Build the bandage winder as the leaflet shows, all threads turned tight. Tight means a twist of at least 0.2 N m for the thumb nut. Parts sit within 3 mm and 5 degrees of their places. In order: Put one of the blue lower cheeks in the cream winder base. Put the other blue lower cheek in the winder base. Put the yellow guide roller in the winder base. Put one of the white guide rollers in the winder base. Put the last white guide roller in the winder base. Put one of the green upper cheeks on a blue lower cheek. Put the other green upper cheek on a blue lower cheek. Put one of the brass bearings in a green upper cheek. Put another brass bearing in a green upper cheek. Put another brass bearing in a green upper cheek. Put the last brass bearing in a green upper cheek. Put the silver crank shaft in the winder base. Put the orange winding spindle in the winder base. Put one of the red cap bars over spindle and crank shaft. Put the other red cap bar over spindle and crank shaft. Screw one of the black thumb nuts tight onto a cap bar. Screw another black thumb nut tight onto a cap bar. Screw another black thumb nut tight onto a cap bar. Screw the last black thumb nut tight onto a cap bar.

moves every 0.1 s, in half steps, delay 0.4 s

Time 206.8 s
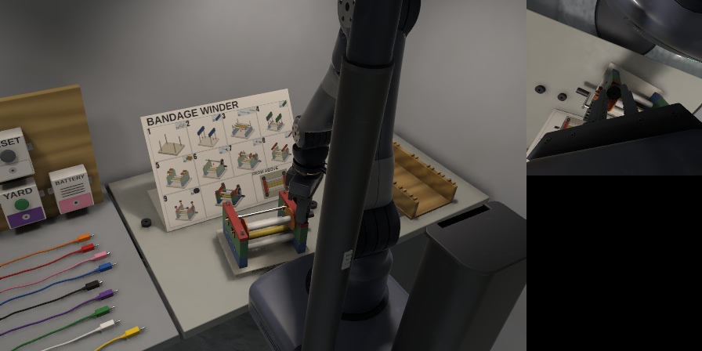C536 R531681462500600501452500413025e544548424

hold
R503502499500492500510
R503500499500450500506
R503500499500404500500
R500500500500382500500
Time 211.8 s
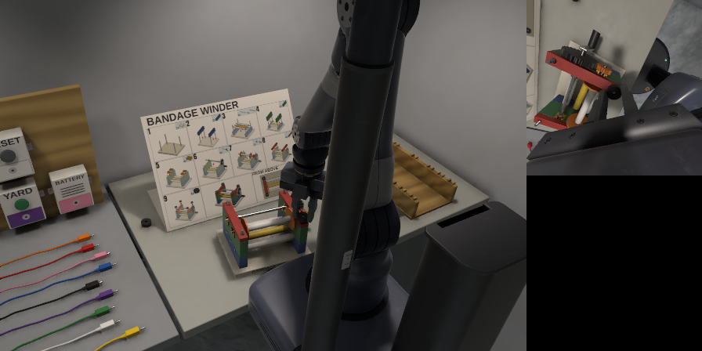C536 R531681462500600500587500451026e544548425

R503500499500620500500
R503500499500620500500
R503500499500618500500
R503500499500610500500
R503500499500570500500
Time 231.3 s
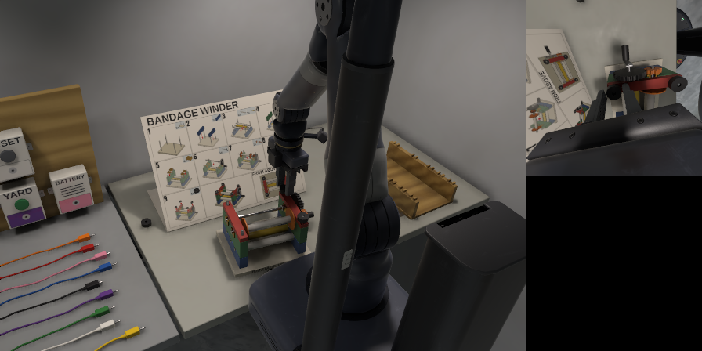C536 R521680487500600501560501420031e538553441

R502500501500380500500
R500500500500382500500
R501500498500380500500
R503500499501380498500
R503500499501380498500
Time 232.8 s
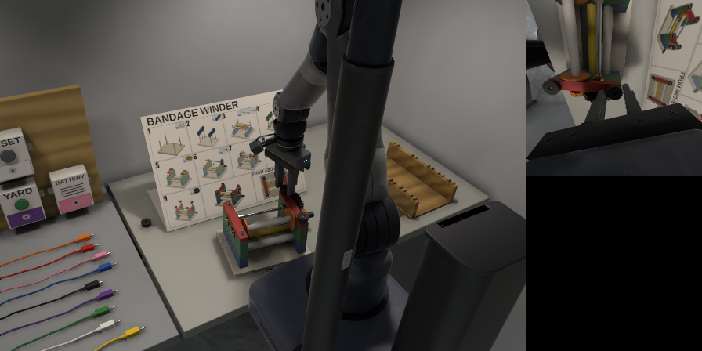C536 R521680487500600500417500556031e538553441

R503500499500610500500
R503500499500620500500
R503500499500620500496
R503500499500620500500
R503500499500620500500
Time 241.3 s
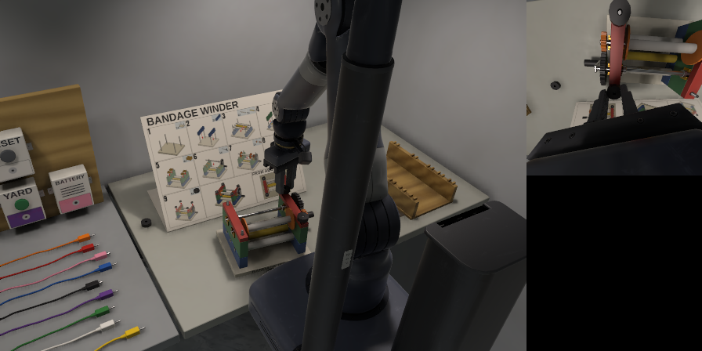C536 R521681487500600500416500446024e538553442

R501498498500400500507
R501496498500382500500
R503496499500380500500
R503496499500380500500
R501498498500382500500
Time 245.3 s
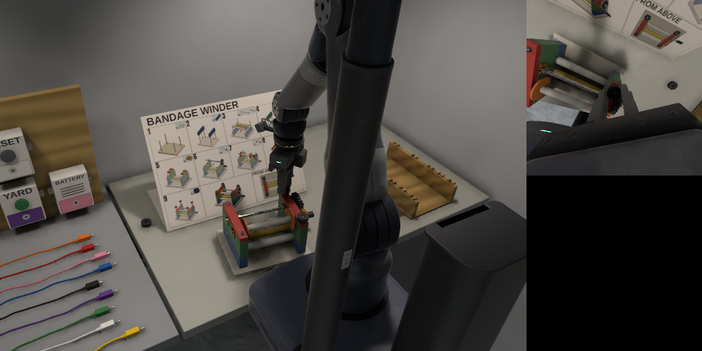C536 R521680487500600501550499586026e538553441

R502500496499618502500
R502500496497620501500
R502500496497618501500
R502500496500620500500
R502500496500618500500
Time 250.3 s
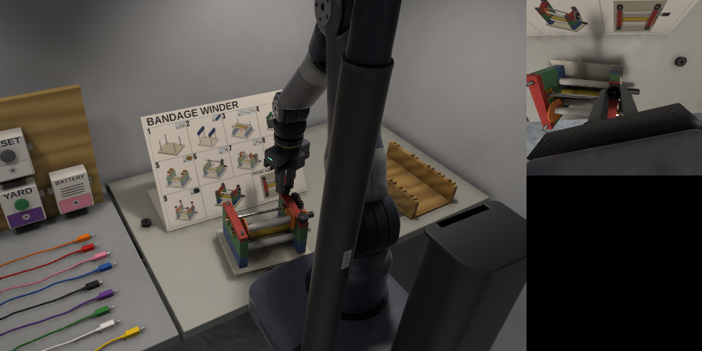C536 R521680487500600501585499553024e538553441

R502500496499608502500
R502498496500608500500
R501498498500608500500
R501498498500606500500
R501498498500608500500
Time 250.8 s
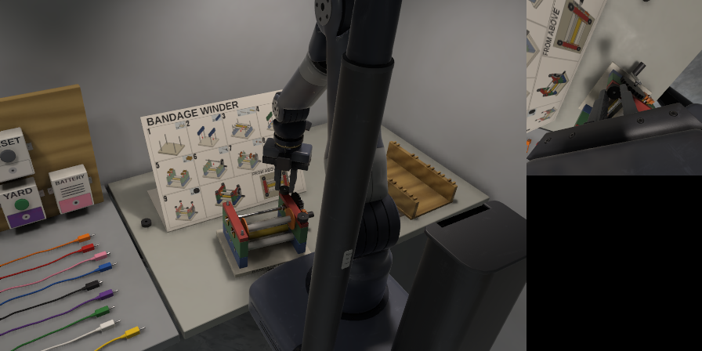C536 R521680487500600501590500457024e538553442

R501498498500608500500
R501498498500598500500
R501498498500564500500
hold
hold
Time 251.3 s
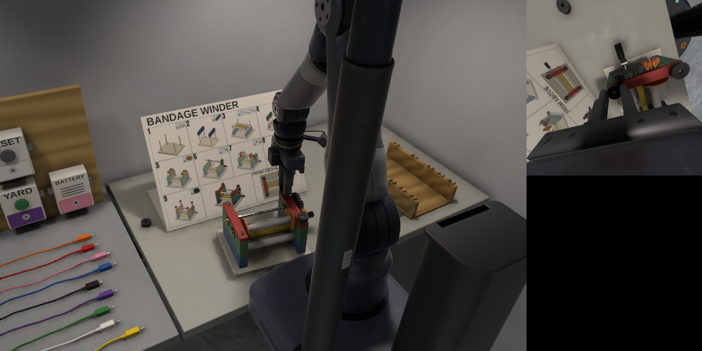C536 R521681487500600500521500402024e538553442

hold
R501498498500544500500
R501498498500588500500
R501498498500606500500
R501498498500602500500
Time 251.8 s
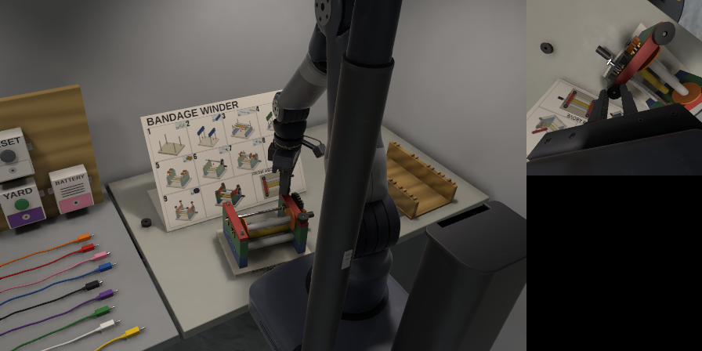C536 R521681487500600500475500403024e538553442

R501498498500566500500
hold
hold
hold
R500498500502504501510
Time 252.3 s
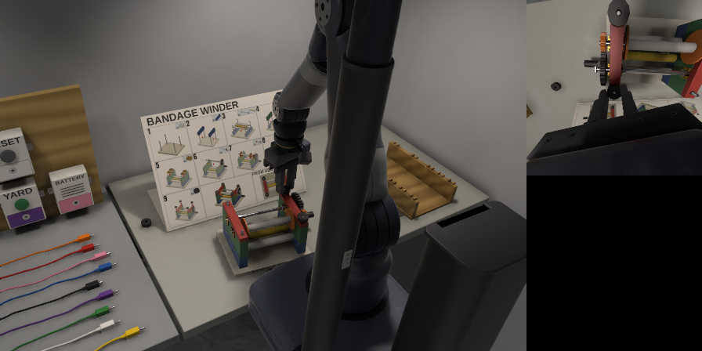C536 R521680487500600500416500445025e538553442

R500498500500504500507
hold
R503500499
hold
hold
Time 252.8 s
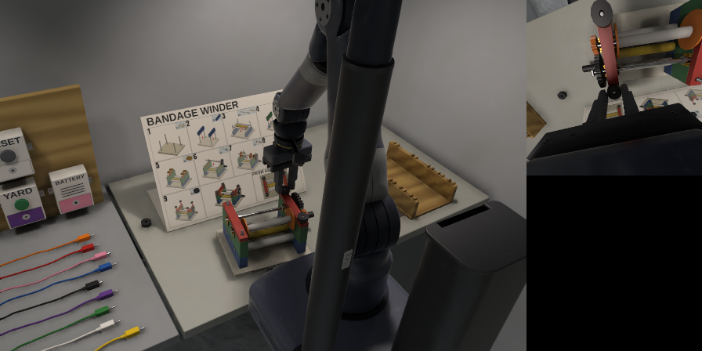C536 R521680487500600501414500450032e538553441

hold
R500482500
R505466504502494501500
R528466521502472501500
R553480538500450500514
R570504551498436499500
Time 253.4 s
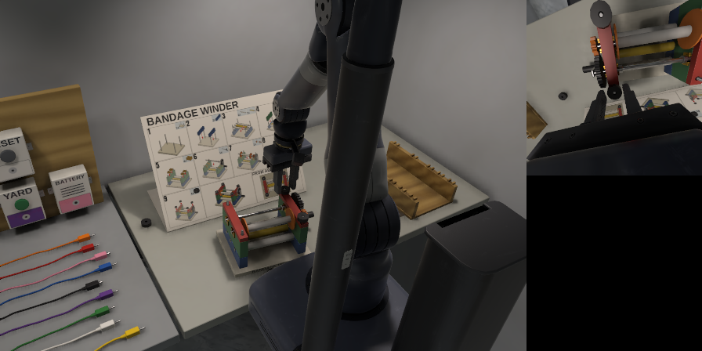C536 R521680487500600500413500450032e538553441

R574524555500428500500
R577534559500424500500
R580538558500422500500
R576546556501426498500
R574556555503428499500
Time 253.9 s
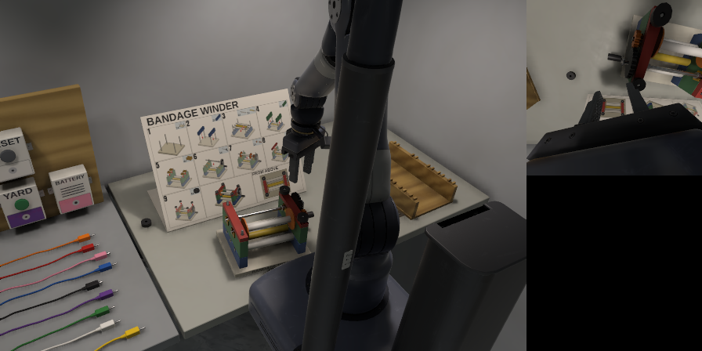C536 R533676496500600500439500421046e543553441

R563564546501438498500
R549570534501450498500
R528562521500470500500
R512546507502486501500
R504524502
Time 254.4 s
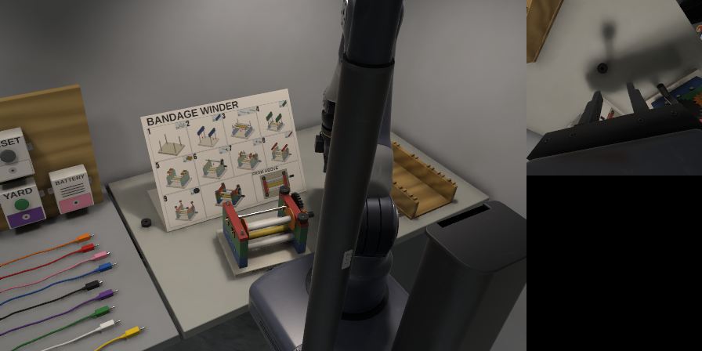C536 R555691513500600500508500400046e552564463

hold
hold
hold
hold
hold
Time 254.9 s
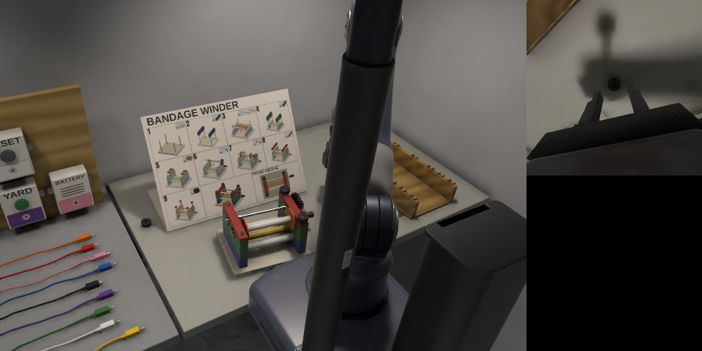C536 R559701516500600501523501403046e555571471

R498498499
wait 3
R501516498
R503534499
R503540499
R501534498
R501520498
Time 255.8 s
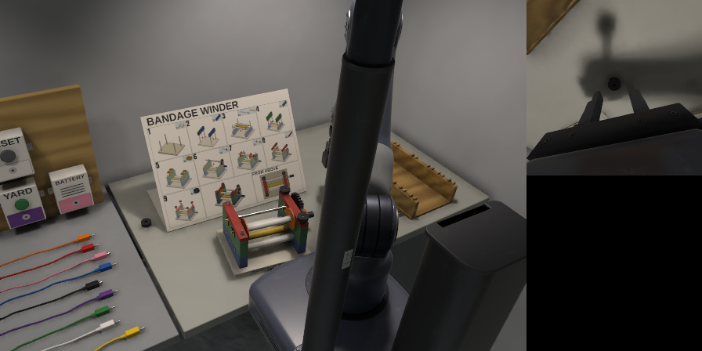C536 R559701516500600501522501403046e555571471

R501506498
R501500498
R501500498500500500460
R501498498500500500460
R501498498500500500460
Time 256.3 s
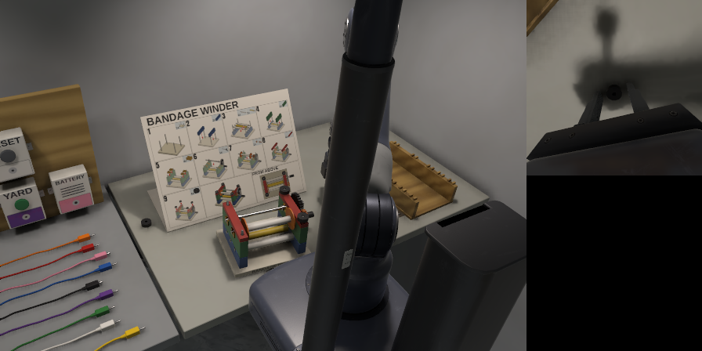C536 R559709516500600501522501403046e555576477

hold
hold
hold
hold
hold
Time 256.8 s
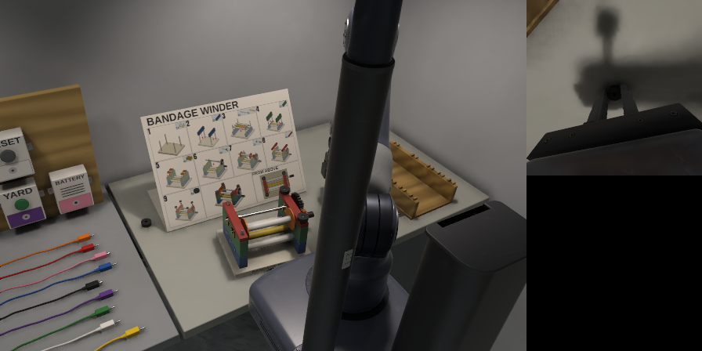C536 R559709516500600501522501403024e556576477

R498480499
R498458499500498500500
R495430496500490500500
R490410493500480500500
R481402488500460500500
R472406484498442499500
R466424479498430499500
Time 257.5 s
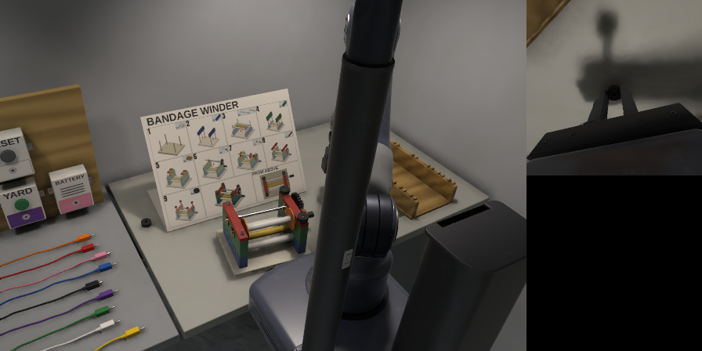C536 R559703516500600501524501403024e555574474

R462444477500426500500
R462462477500424500500
R462474477499422502500
R462482477499422502500
R462488477500422500500
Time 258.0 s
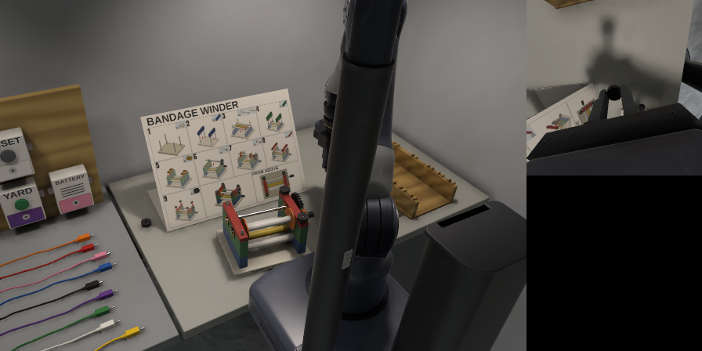C536 R551679511501600501572500430024e550558454

R463494475500422500500
R463496475500422500500
R464498478500424500500
R462498477500422500500
R462498477499422502500
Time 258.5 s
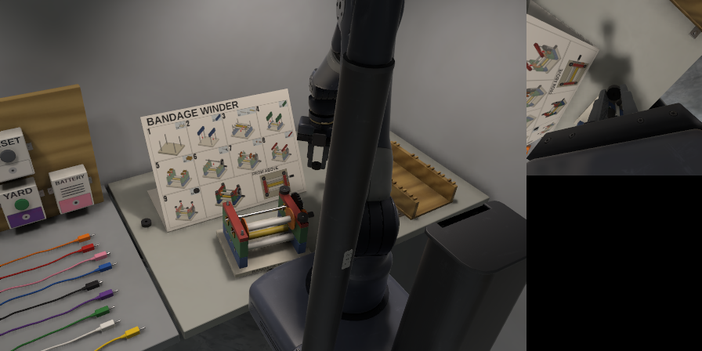C536 R540674505500600501600500496024e546555447

R464498478499424502500
R464498478500424500500
R462498477500422500500
R463498475500422500500
R463498475500422500500
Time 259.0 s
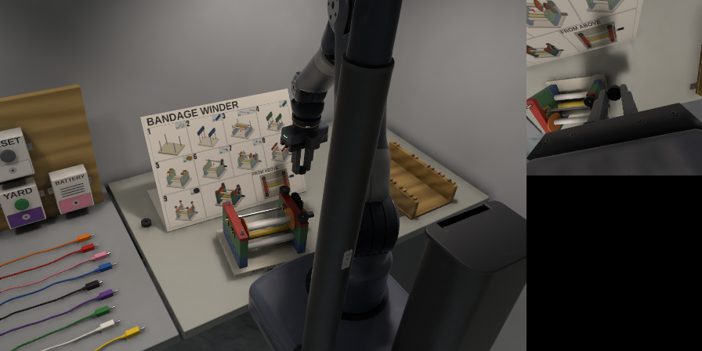C536 R531674499500600500581500558024e543554444

R464498478500424500500
R464498478499422502500
R462498477499422502500
R462498477500424500500
R464498476500424500500
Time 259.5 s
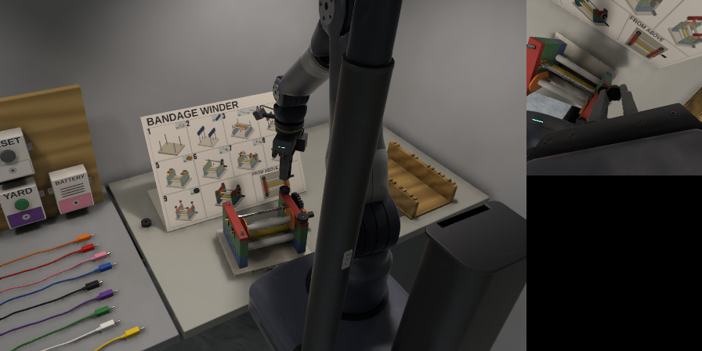C536 R519674492501600501514499599024e538553440

R464498476500422500500
R462498477499422502500
R462498477499424502500
R464500478500424500500
R464500478500422500500
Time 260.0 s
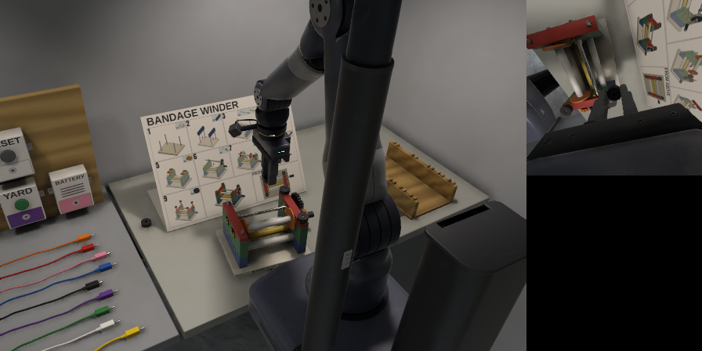C536 R510673487500600501451500587024e536552437

R464500478500422500500
R464500478499424502500
R464500478499424502500
R464502476500424500500
R466504477500428500500
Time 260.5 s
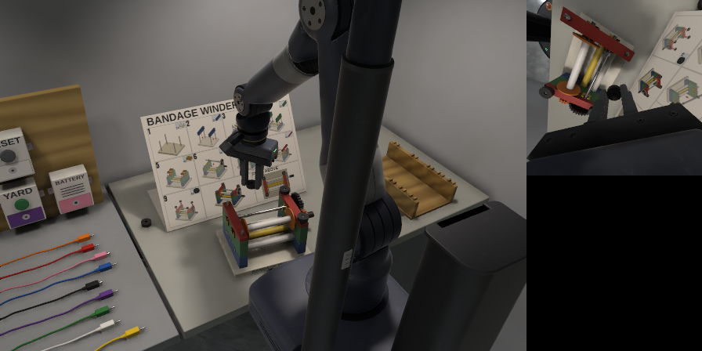C536 R499673481500600501405500531024e532552435

R469506480499434502500
R478508486499452502500
R486510492500468500500
R493506495500484500500
hold
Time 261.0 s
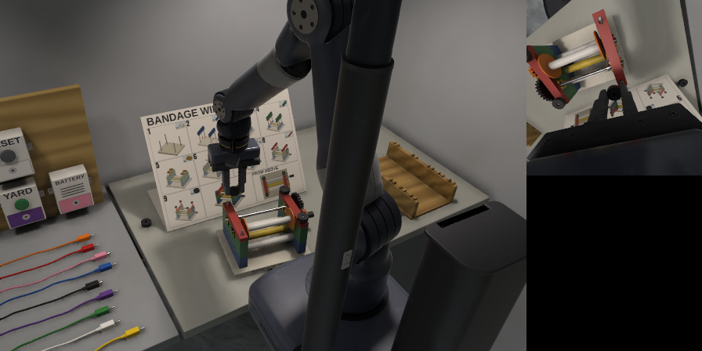C536 R488674474500600500410500457024e527553434

hold
hold
hold
R502500501
R504500502
hold
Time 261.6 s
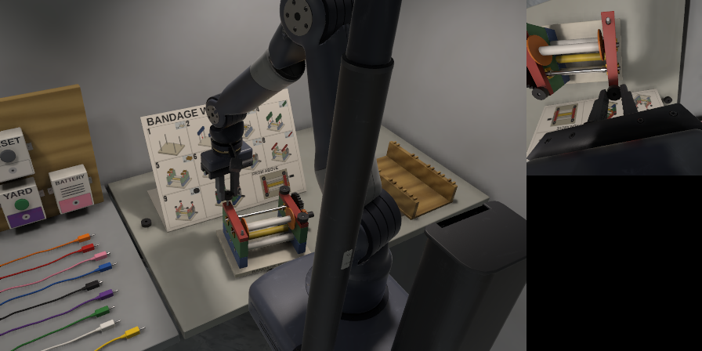C536 R486676473500600500417500444024e525554434

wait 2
R502506501500508500500
R501512503500516500500
R501512503500528500500
R502508501500536500500
R503506499502534501500
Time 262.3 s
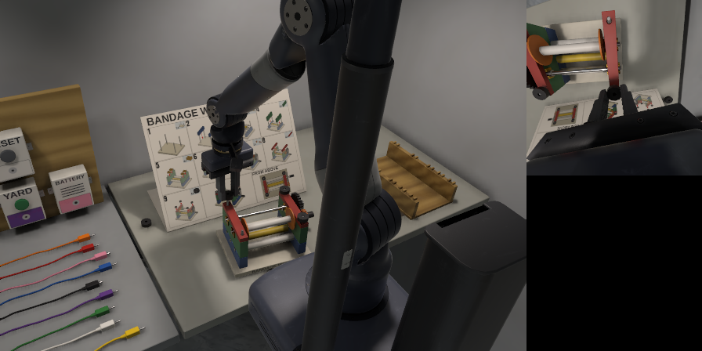C536 R486676473500600500417500445024e524554435

R503506499500526500500
R503506499500514500500
hold
hold
hold
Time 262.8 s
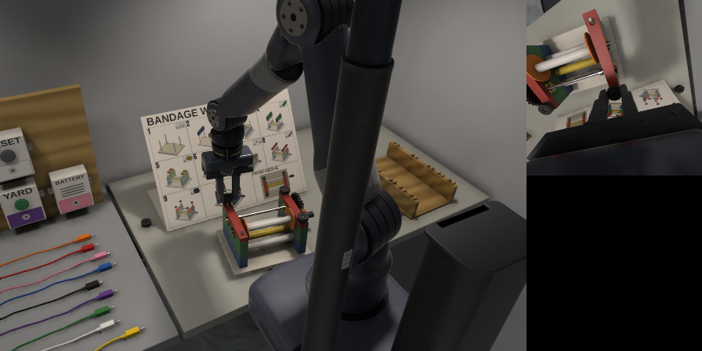C536 R486678474500600501405500469024e523555436

R502502501500500500506
R502506501
R502506501
R504504502500508500500
R504500500500548500500
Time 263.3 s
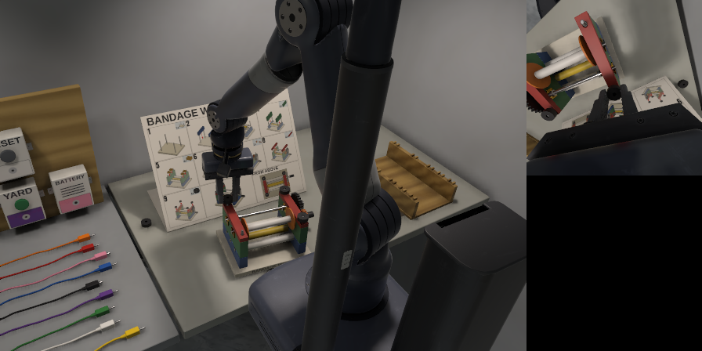C536 R486679474500600501404500473024e523555436

R504502500501590498500
R504502500500610500500
R504502500500616500500
R504502500498618499500
R504502500498618499500
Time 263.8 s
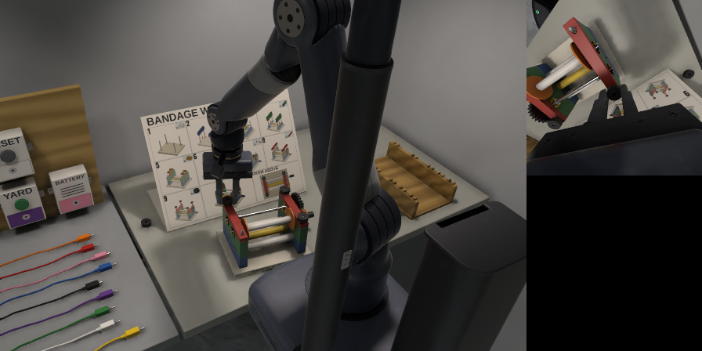C536 R486680474500600501400500506024e522555437

R504502500501616498500
R504502500501616498500
R504502500498616499500
R504502500500618500500
R504502500500618500500
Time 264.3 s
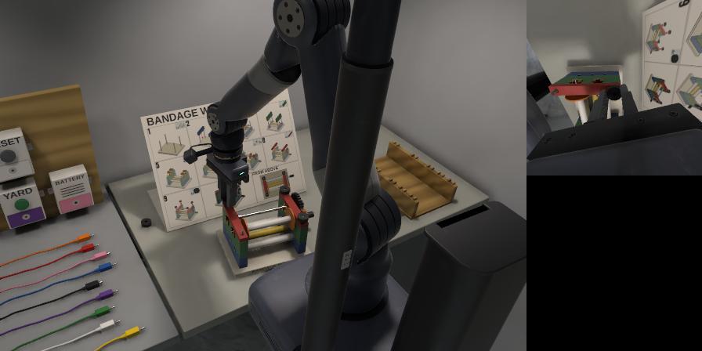C536 R486680474500600501458499591024e522555437

R505502498500616500500
R505502498500616500500
R505502498498614499500
R505502498498616499500
R505502498500618500500
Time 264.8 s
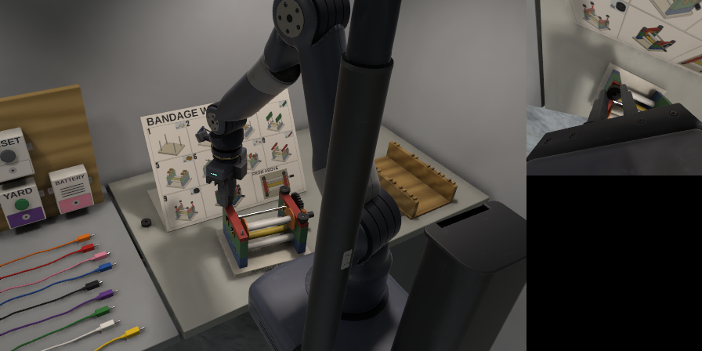C536 R486680474500600501561499579024e522555437

R505502498500616500500
R505502498500616500500
R503502497500618500500
R503502497500616500500
R503502497500616500500
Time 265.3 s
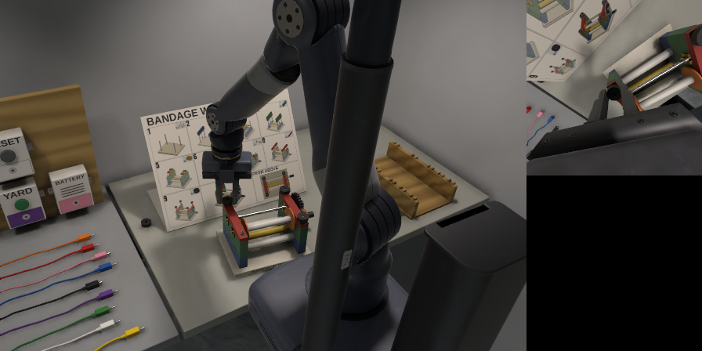C536 R486681474500600501599500484024e522555437

R503502499500616500500
R503502499500616500500
R503502499500616500500
R503502499502616501500
R503502499500610500500
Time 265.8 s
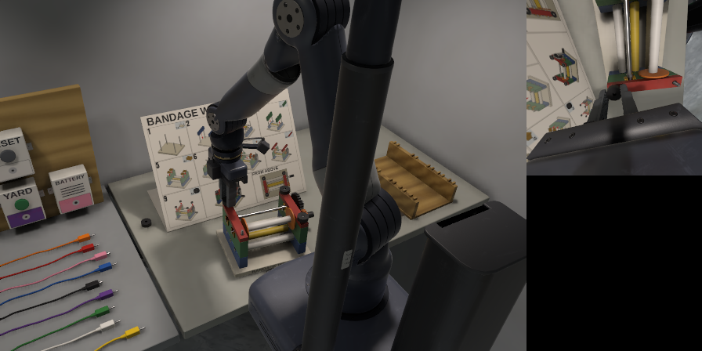C536 R486681474500600500542500409024e522555437

R503502499500570500500
R503502499500526500500
R503502499500506500500
hold
hold
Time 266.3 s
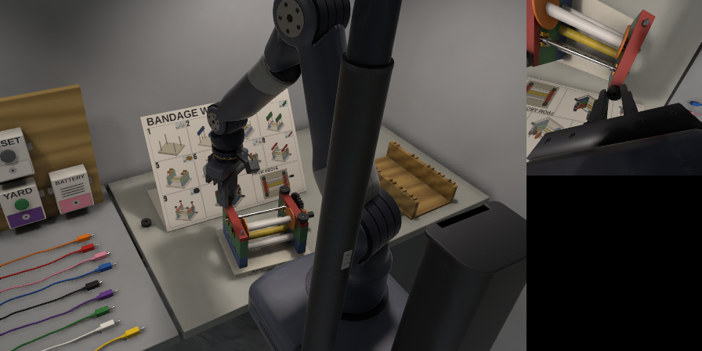C536 R486681474500600500443500418024e522555437

R503502499500450500510
R503500499500402500507
R502500501500384500500
R502498501500382500500
R502498501500382500500
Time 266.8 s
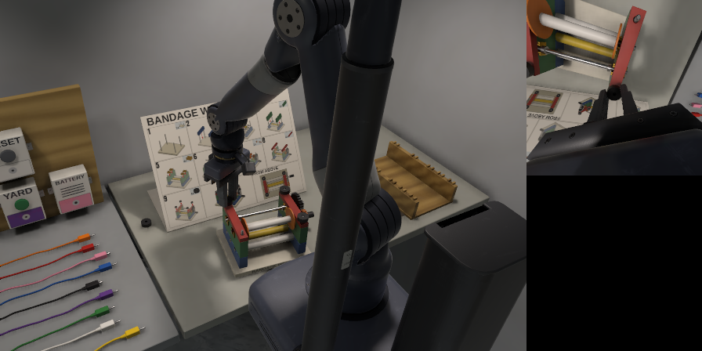C536 R486681474500600501454500411030e522555437

R502498501500382500500
R500500500500380500500
R501500498500382500500
R503500499500380500500
R503498499500380500500
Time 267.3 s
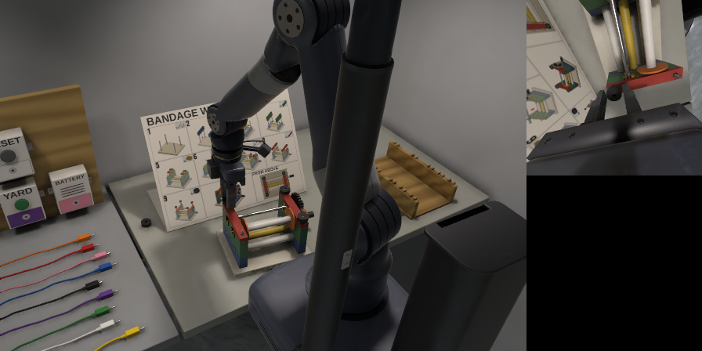C536 R486681474500600501559500419031e522555437

R502498501500380500500
R502500501500382500500
R502500501498382499500
R503500499498382499500
R501500498500382500500
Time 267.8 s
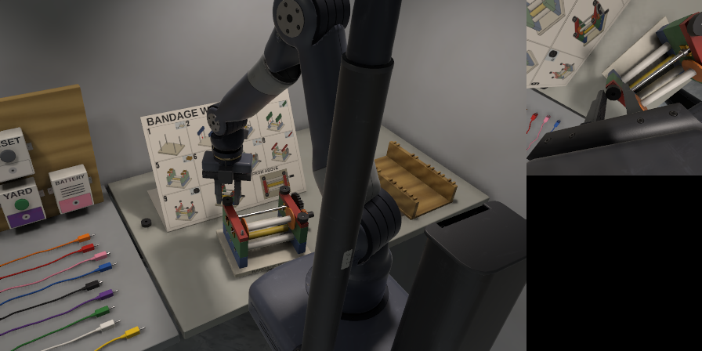C536 R486681474500600501598500517031e522555437

R501498498500380500500
R502498501500380500500
R502500501500382500500
R502500501500380500500
R501498498500380500500
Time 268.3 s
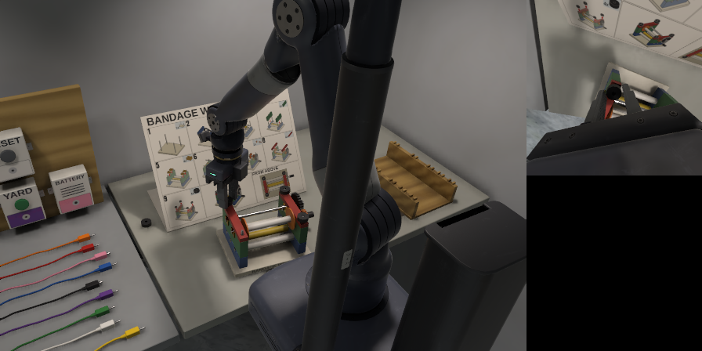C536 R486681474500600501539499592031e522555437

R503498499500380500500
R503500499500380500500
R502500501500382500500
R502500501500382500500
R502498501500380500500
